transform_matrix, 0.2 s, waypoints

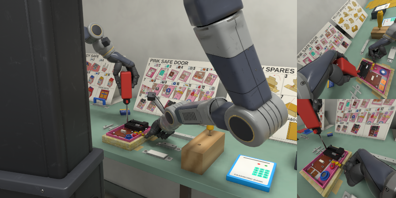R 475 -9 28, 9 66 -74, 99 -14 0, 0, tips 21 44 81, 17 47 124, 6 44 75, -10 40 66, -22 39 60. L 554 100 204, -8 -7 -99, -58 81 -1, 35, tips 5 -22 123, 22 -70 126, 5 -73 126, -12 -64 120, -28 -84 110. Base. Camera -414 -250 428, 93 25 -27, 26 -97 -1
right matrix: 0.102 0.990 0.093 0.475 0.735 -0.138 0.664 -0.009 0.670 0.001 -0.742 0.028; gripper: 0.000; thumb: 0.021 0.044 0.081; index: 0.017 0.047 0.124; middle: 0.006 0.044 0.075; ring: -0.010 0.040 0.066; little: -0.022 0.039 0.060
left matrix: -0.810 -0.581 -0.075 0.554 -0.577 0.814 -0.070 0.100 0.102 -0.013 -0.995 0.204; gripper: 0.035; thumb: 0.005 -0.022 0.123; index: 0.022 -0.070 0.126; middle: 0.005 -0.073 0.126; ring: -0.012 -0.064 0.120; little: -0.028 -0.084 0.110
base: 0.000 0.000 0.000

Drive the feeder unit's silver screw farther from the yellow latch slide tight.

right matrix: 0.102 0.990 0.093 0.474 0.735 -0.138 0.664 -0.008 0.670 0.001 -0.742 0.028; index: 0.017 0.049 0.125; middle: 0.006 0.044 0.074; little: -0.023 0.039 0.061
left matrix: -0.706 -0.705 -0.065 0.554 -0.700 0.709 -0.083 0.100 0.104 -0.013 -0.994 0.207; gripper: 0.020; thumb: 0.015 -0.064 0.107; index: 0.020 -0.049 0.119; middle: 0.004 -0.059 0.121; ring: -0.010 -0.056 0.117
